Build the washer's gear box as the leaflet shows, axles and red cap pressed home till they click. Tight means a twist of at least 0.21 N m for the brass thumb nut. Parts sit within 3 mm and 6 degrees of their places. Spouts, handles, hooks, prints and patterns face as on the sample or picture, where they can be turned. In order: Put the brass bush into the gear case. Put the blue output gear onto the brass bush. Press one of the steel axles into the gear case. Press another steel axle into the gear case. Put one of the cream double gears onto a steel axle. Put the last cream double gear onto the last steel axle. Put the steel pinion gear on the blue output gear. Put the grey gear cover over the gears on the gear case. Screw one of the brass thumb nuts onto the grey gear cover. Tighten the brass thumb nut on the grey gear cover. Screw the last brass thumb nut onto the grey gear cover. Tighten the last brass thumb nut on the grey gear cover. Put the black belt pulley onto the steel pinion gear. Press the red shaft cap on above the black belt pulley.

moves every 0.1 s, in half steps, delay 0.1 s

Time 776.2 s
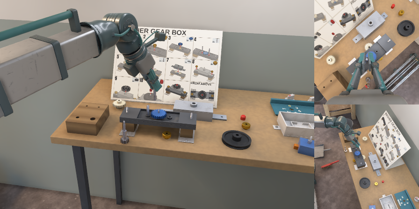C529 R502589443540585535566500424007e464544403

R543560486
R521552491
R507534497
hold
hold
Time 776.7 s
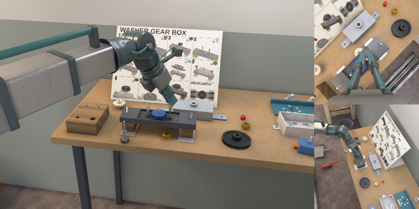C529 R512599439542584534562500422007e472553401

hold
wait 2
R498502501
R498506501
R498510501
R500512500
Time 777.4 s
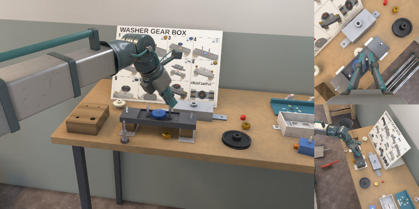C529 R512600439542584534562500422007e472554401

R500512500
R500512500
R500514500
R500514500
R500514500
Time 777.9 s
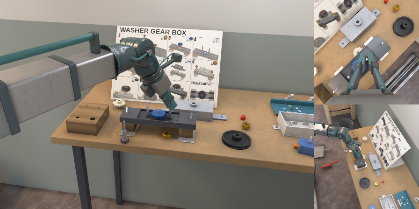C529 R512603439542584534562500422007e472556401

R500514500
hold
hold
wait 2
R500506500
R500512500
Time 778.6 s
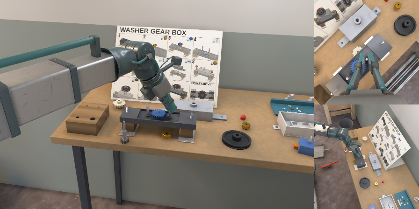C529 R512605439542584534562500422007e472558401

R500516500
R500520500498500501500
R500520500
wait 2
R500510500
R500502500497500503510
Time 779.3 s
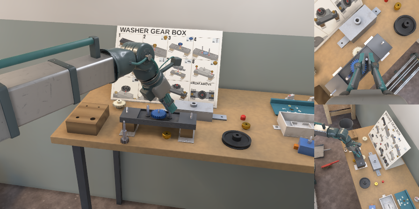C529 R512605439543584534562500422007e472558401

R500500500498500501508
hold
R500494500500500500500
hold
hold
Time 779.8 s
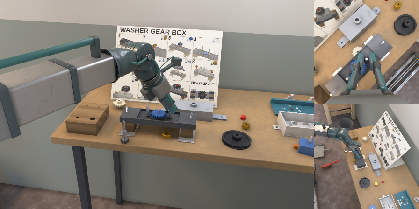C529 R512605439542584534562500422015e472558401

hold
R497484497
R495470497501502502540
R493458498502510506540
R493458501504520512540
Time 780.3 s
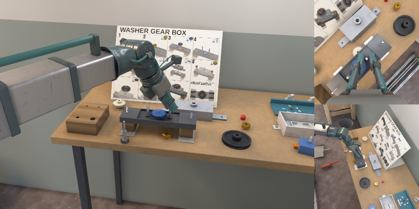C529 R511603439542584534562500422015e471556401

R497468505507530518540
R499480508508538522500
R500492510508542522500
R500498513506544523500
R500500513506544523500
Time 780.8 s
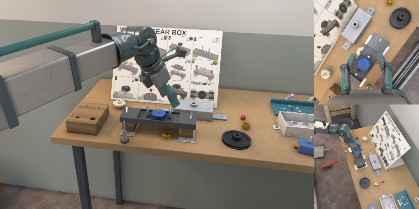C529 R511597440539588529545510411058e473550404

R502500512506544523500
R502500512508546522500
R502500512506546521500
R499502511504546520500
R502502512504546520500
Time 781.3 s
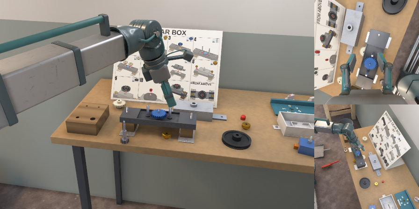C529 R511597442533592522513519403058e477547410

R502502512502548519500
R502500512502548519500
R502500512502548519500
R502500512503548516500
R502500512501548514500
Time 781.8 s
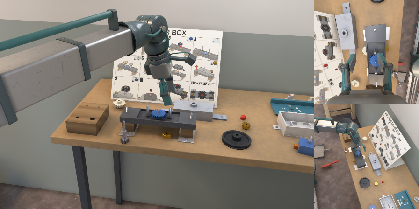C529 R511598445526595515478520405058e481546417

R499500511500548516500
R500500513500548516500
R500500513499550514500
R502500512497550513500
R502500512497550513500
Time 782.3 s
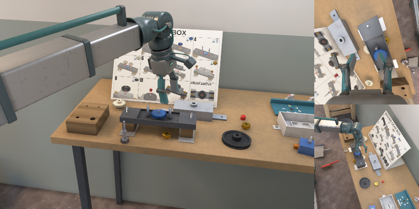C529 R511598447519598507446517418058e485544423

R502500512497550513500
R502500512496550511500
R500500513496548508500
R500500513496548508500
R499502511495550509500
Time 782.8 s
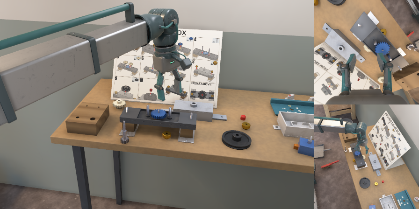C529 R511598449513599500420510441058e489544430

R500502510493550508500
R502500512493550508500
R500500513492550506500
R500502513492550506500
R500506513491550505500
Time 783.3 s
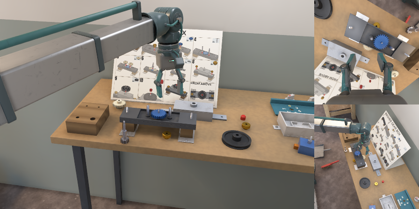C529 R511598452506600492404504471058e493543436

R502514512491550505500
R500522510490548503500
R501542507490542503500
R499556506491534502500
R501558504496524501500
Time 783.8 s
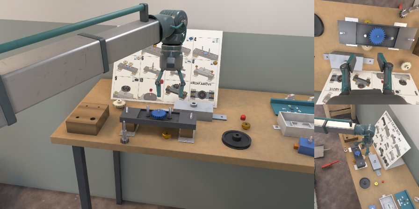C529 R512601454499599485400500504058e497547443

R500550503
R500532500
hold
hold
hold
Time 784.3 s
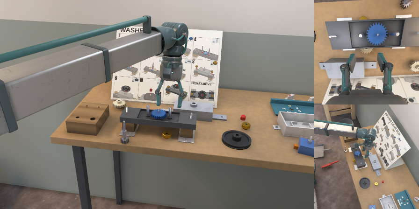C529 R512610454497599483401500515058e498555444

R500502500
hold
R500504500
R500514497
R499526496
R499538493
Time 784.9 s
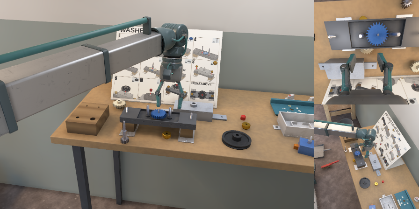C529 R512611454497599483401500515058e498555444

R499544493
R499546493
R499544493
R499540493
R498534494
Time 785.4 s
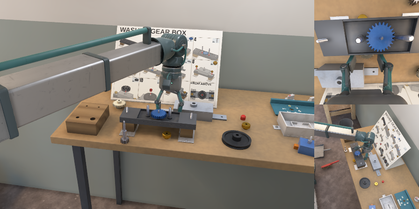C529 R511619453497599483401500515058e498563443

R499522496
hold
hold
R500502500
hold
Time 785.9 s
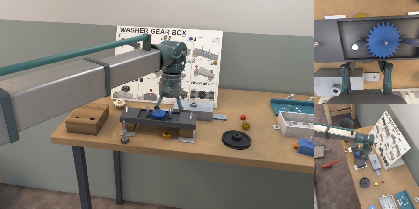C529 R511623452497599483401500515058e497567442

hold
R500500500498500501460
R500500500498500501460
R500500500500500500460
hold
R500500500500500500460
R500500500500500500490
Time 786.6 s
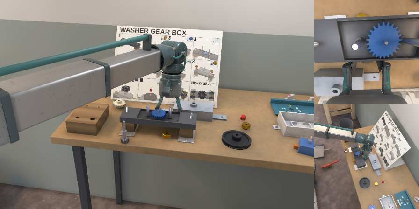C529 R511623452497598483401500515050e498567442

R500500500500500500490
R500500500500500500490
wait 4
R492500509
R482498519
R473498530
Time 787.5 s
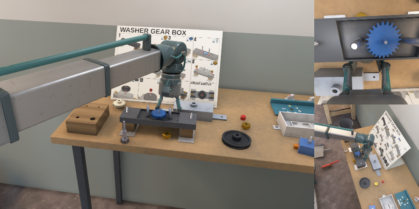C529 R511623453497598483401500515049e497567442

R468498536
R471500544
R475500549
R482502545
R489502537
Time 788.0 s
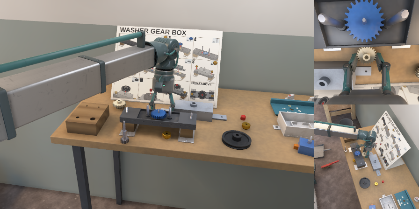C529 R505623461497598483401500515049e493566449

R495502522
hold
hold
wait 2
R501500502500500500510
R501500502500500500507
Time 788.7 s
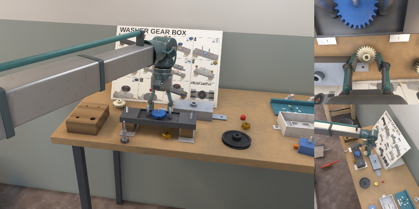C529 R504623464497598483401500515049e492567453

hold
R500500500
hold
hold
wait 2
R500484503
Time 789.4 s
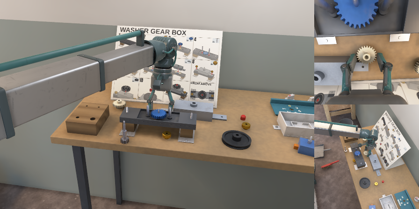C529 R504623464497598483401500515056e492567454

R501464504500498500475
R499444506502490499500
R499436506504480499500
R500444503507470499500
R498460501509460498500
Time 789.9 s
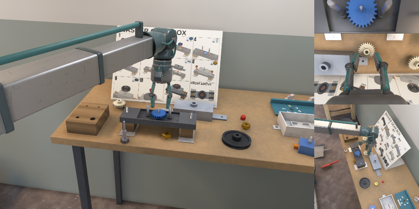C529 R504615465499599484400500508035e491560454

R500476500510454497500
R499486498511452494500
R497494497511450494500
R497498497509450495500
R497498497508450494500
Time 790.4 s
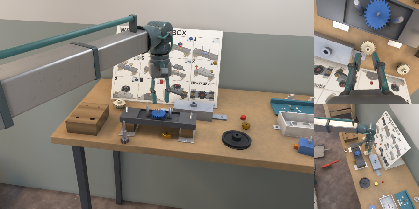C529 R504611465505599491403503477031e488555450

R499498496507450492500
R499498496507450492500
R499500496507450492500
R497500497507450489500
R497500497506452488500
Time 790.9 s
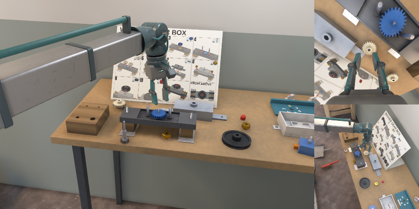C529 R504611464512599499417509446031e484555445

R497498497506452488500
R499498496503452487500
R499498496503450487500
R499498496501450486500
R497498497501452486500
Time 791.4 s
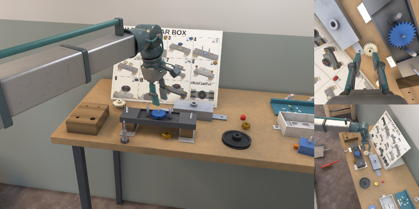C529 R503610464519598507441517421031e479555439

R497498497500452484500
R499498496500452484500
R499498496500452484500
R498500494499452483500
R498500494498452481500
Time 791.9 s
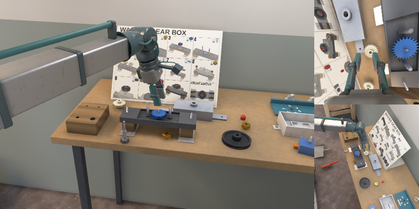C529 R503610463526596515472522407031e475556434

R497498497498454481500
R497498497496454480500
R499498496496454480500
R499498496495454478500
R499498496495454478500
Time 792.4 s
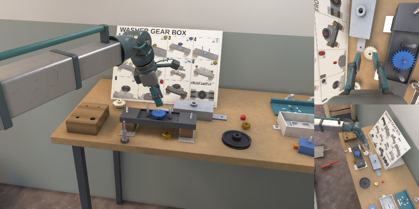C529 R503610462532592522506521403031e471558429

R497498497495456478500
R497498497494456477500
R497498497494456477500
R499498496493456475500
R499498496493458475500
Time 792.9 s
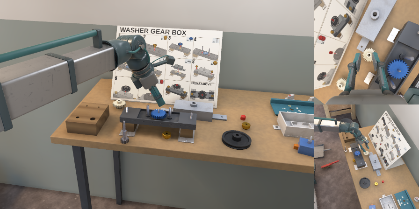C529 R502609461538588530539514409031e467560424

R499498496493460475500
R497498497494464477500
R499502498493472482500
R499506498496482488500
R500506500497490493500
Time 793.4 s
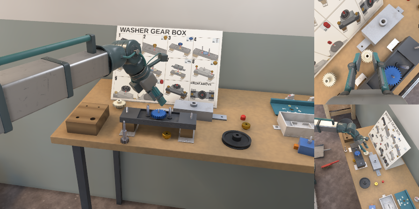C529 R502609461543583536562502421031e464562420

hold
hold
hold
R504512502
R505524503
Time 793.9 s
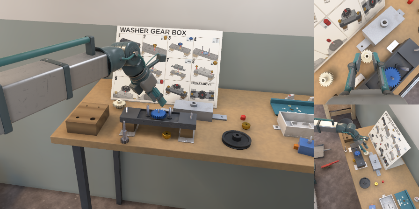C529 R502610461544582536564499423031e463563419

R507536505
R508540507
R508538507
R507532505
R505520503
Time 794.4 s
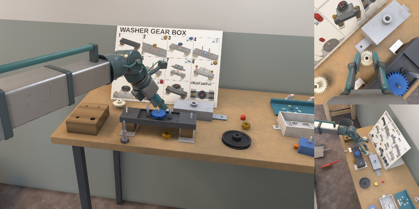C529 R503617462544582536564499423031e465568420

hold
hold
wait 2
R500500500500500500468
hold
hold
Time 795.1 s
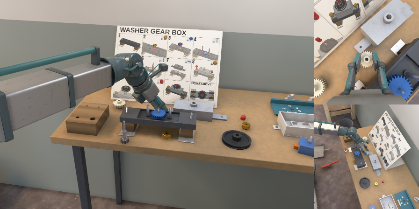C529 R504619462544582536564500423032e465570421

hold
hold
hold
hold
hold
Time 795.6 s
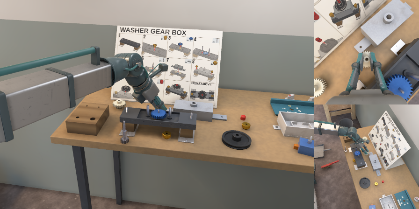C529 R504619462544582536564500423017e465570421

hold
hold
R500486500
R500468497
R502438490
R506416479500502500500
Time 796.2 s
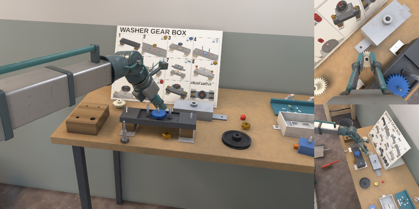C529 R504616462544582536564499423016e465569421

R516404456500506500500
R526406433500508500500
R530416414500510500500
R533426407500510500500
R530446416502510499500
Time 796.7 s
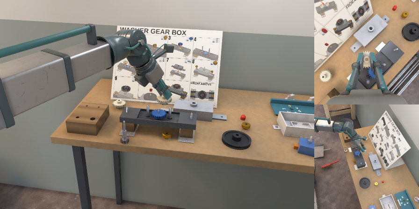C529 R508598451545582534561500420016e467554413

R524464431500508500500
R516488456500506500500
R508506475
R504514489
hold
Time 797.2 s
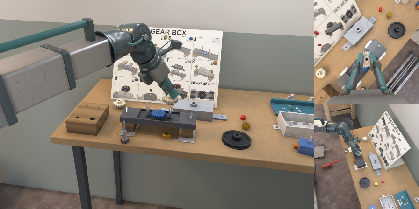C529 R512593440547582532557500418016e469548402

hold
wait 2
R500502500
R502504499500498500500
R502508499500496500500
R502510499
